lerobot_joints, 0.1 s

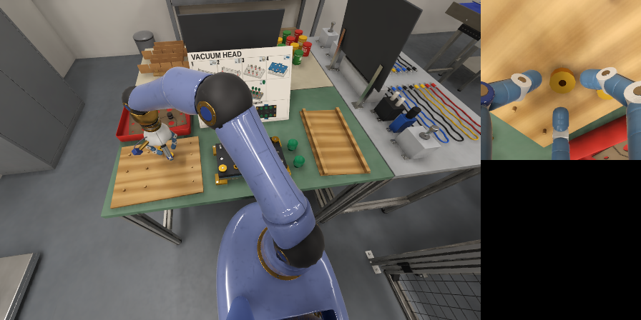R joints -30 39 18 82 -14 61 28, 459 360 50, 1 0 -100, 92 39 1, 43, tips 0 -30 146, 26 15 147, -25 14 146. Torso joints 445. Base. Head -9 57. Camera 9 141 636, 53 -8 -84, -15 -99 0
{"j1.pos": -30.2, "j2.pos": 39.0, "j3.pos": 18.4, "j4.pos": 81.7, "j5.pos": -13.6, "j6.pos": 60.9, "j7.pos": 28.3, "grip.pos": 30, "thumb_x.pos": 0.0, "thumb_y.pos": -29.6, "thumb_z.pos": 146.4, "index_x.pos": 26.1, "index_y.pos": 14.7, "index_z.pos": 146.5, "middle_x.pos": -25.2, "middle_y.pos": 14.4, "middle_z.pos": 146.5, "t1.pos": 445.0, "forward.pos": 0.0, "left.pos": 0.0, "turn_left.pos": 0.0, "pan.pos": -8.6, "tilt.pos": 57.4}

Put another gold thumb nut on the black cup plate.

{"j1.pos": -30.4, "j2.pos": 40.4, "j3.pos": 18.1, "j4.pos": 82.4, "j5.pos": -14.0, "j6.pos": 58.8, "j7.pos": 28.6, "grip.pos": 30, "thumb_x.pos": 0.0, "thumb_y.pos": -30.3, "thumb_z.pos": 146.3, "index_x.pos": 25.8, "index_y.pos": 14.6, "index_z.pos": 146.4, "middle_x.pos": -24.7, "middle_y.pos": 15.2, "middle_z.pos": 146.5, "t1.pos": 445.0, "forward.pos": 0.0, "left.pos": -0.1, "turn_left.pos": 0.0, "pan.pos": -8.5, "tilt.pos": 57.2}
